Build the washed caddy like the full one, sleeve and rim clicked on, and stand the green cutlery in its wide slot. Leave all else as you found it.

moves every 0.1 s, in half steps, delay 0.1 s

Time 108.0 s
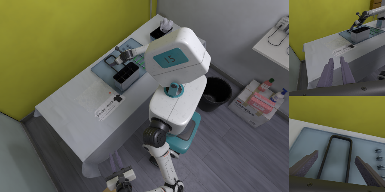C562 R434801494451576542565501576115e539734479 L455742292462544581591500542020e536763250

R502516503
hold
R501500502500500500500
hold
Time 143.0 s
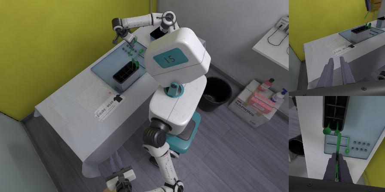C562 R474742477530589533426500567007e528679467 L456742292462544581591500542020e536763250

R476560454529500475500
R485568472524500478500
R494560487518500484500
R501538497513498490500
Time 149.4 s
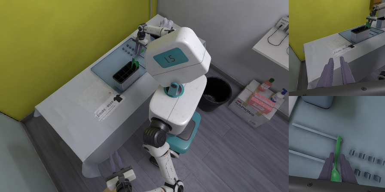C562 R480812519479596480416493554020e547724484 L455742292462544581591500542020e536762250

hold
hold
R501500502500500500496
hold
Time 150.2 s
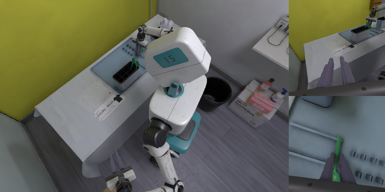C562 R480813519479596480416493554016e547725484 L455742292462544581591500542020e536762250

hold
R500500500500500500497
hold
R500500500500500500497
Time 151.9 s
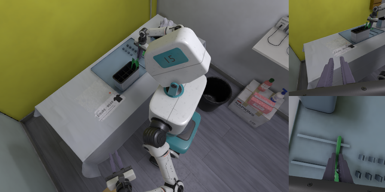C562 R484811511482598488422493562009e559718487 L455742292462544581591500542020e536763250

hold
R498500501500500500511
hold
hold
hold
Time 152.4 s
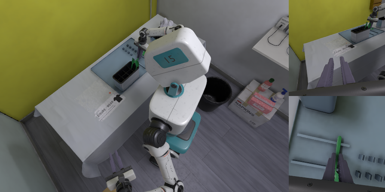C562 R484811511482598488422493562009e559718487 L455742292462544581591500542020e536763250

hold
hold
R500500500498500501500
R503500501494500506500
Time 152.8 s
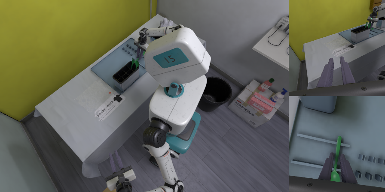C562 R484811511481598488422493562020e559718487 L455742292462544581591500542020e536763250

R506498506490498511500
R508498509486498516500
R508498509483498518500
R509498511481498519500
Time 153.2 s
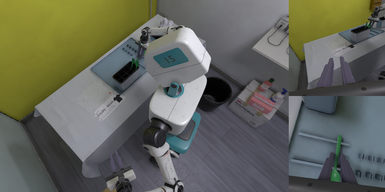C562 R486811512473594480422491562020e562721487 L455742292462544581591500542020e536763250

R507496512482498521500
R508496509485498517500
R506496506489498512500
R502498503494500509500
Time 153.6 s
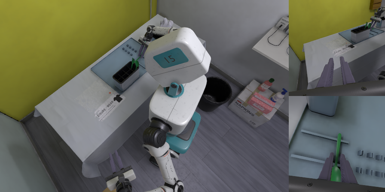C562 R487810515461586468423489562020e563725487 L456742292462544581591500542020e536763250

hold
R500500500500500500500
hold
hold
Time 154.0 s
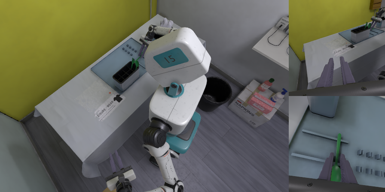C562 R488810515459585466423488562020e563726487 L455742292462544581591500542020e536763250

R499500503500498500500
R498500504500496500496
R497500502500496500500
hold
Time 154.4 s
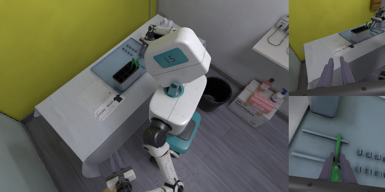C562 R487810515460585465422488561020e561726486 L455742292462544581591500542020e536763250

hold
R500500500500500500496
hold
R500500500500500500497
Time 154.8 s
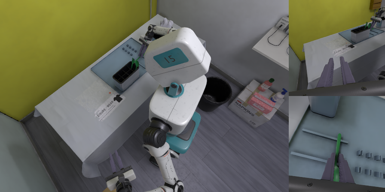C562 R487810515460585465421488561012e561726486 L455742292462544581591500542020e536763250

hold
R500500500500500500497
hold
R500498500
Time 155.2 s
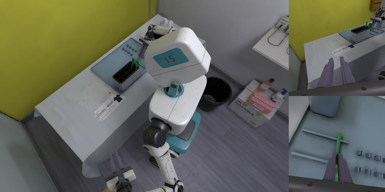C562 R487810515460585465421488561007e561726486 L455742292462544581591500542020e536763250

R500482500
R500458500
R500432500
R502414499
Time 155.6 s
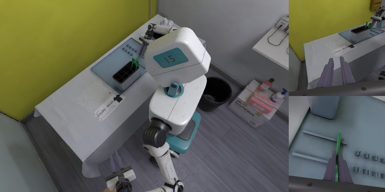C562 R487804515460585465421488561007e564722487 L455742292462544581591500542020e536763250

R501404502502500499500
R500400500502500496500
R501404497511502488500e514450500 Le500500500
R503410493521502480500e513446499
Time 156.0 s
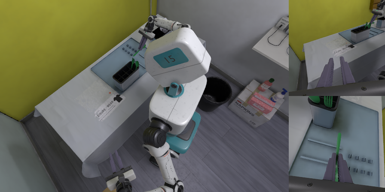C562 R487783515462587468421488561007e569713488 L455742292462544581591500542020e536763250

R502414485525504475500e503450498
R498420478525504475500e489452497
R494422468525504475500e481456496
R493426459525504475500e472456494
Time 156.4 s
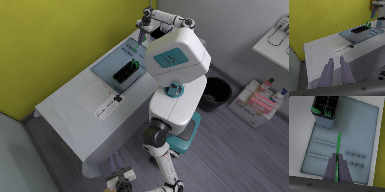C562 R487764512478596485421491561007e569702487 L455742292462544581591500542020e536763250

R490432450525504475500
R488438444524504473500
R489444436524504473500
R488450432525504475500
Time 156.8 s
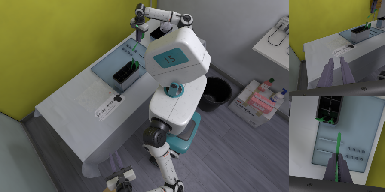C562 R485750500496600505422494562007e559692484 L455742292462544581591500542020e536763250

R485460427525504475500
R483468423525504475500e423452463
R481482420525502475500e419442449
R482492419525502475500e416436434
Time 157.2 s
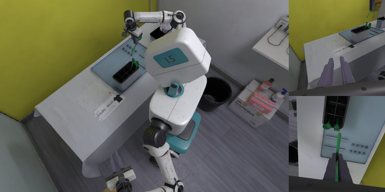C562 R482741484515596524423497563007e543681476 L455742292462544581591500542020e536762250

R484510422525504475500e411460433
R486530429525506475500e409490437
R490554443525504475500
R492564460523504476500
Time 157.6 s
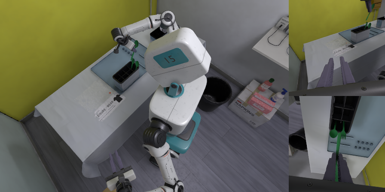C562 R478745468534585541424499565007e523678462 L455742292462544581591500542020e536763250

R497558480519504481500
R500546493513502487500
R503526498506500494500
hold
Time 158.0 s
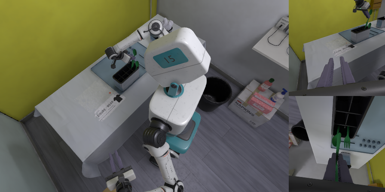C562 R478756464545574550426500567007e514683457 L455742292462544581591500542020e536763250

R500500500
hold
R498502501500500500500
R500520500
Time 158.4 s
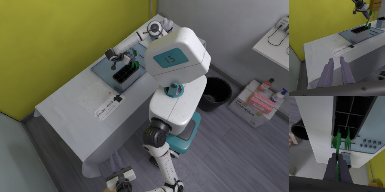C562 R478757464545573551426500567007e513684456 L455742292462544581591500542020e536763250

R500542500
R501560502
R500570500
R500572500
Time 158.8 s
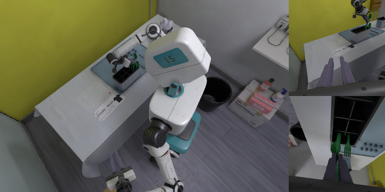C562 R478769464546573550426500567007e511690457 L455742292462544581591500542020e536763250

R500566500
R500552500
R500538500
R500530500
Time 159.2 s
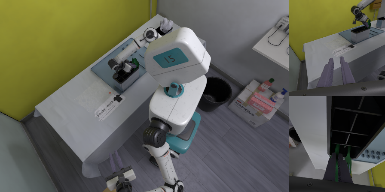C562 R478781464546573551426500567007e508697457 L455742292462544581591500542020e536763250

R500530500
R498528501
R500526500
R500516500
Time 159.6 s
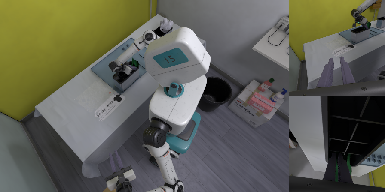C562 R478787464546573551426500567007e507701456 L455742292462544581591500542020e536763250

hold
hold
hold
hold
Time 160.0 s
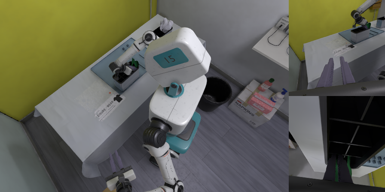C562 R478788464546573551426500567007e507701456 L455742292462544581591500542020e536763250

R501500497500500500505
hold
R500500500
hold
hold
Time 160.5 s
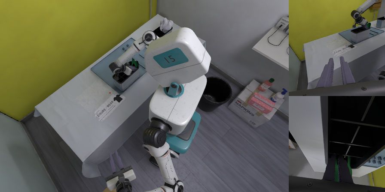C562 R478788464545573551426500567012e507701456 L455742292462544581591500542020e536763250

R493490493
R485478483
R480468479e489482479
R479466478
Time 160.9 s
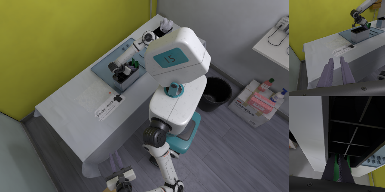C562 R476785462546573551426500567012e506699454 L455742292462544581591500542020e536763250

R480464475
R478462476
R477448474
R478430476500500500540
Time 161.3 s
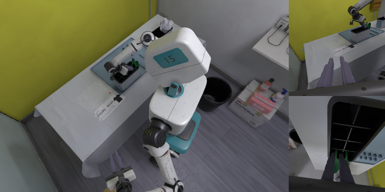C562 R471776457546573551426500567012e503696449 L455742292462544581591500542020e536763250

R488416484500500500540
R498412497500500500540e513448490
R500426500500500500540e511446484
R497446495500500500540e504462481
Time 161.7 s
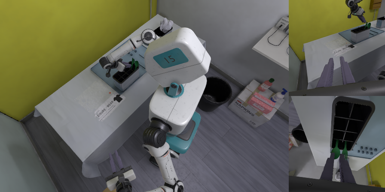C562 R469758454545574551426500567037e505685446 L455742292462544581591500542020e536763250

R496470493500500500522e500480486
Re499494494
hold
hold
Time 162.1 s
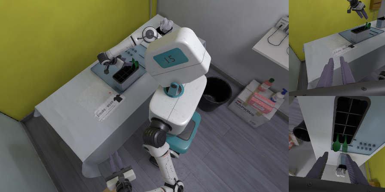C562 R468753453545574551425500567064e506683444 L455742292462544581591500542020e536763250

R500500500
hold
hold
hold
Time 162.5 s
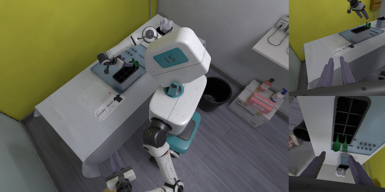C562 R468753453545574551426500567070e506683444 L455742292462544581591500542020e536763250

hold
hold
hold
hold
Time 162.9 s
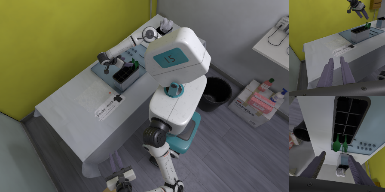C562 R468753453545574551426500567070e506683444 L455742292462544581591500542020e536763250

done
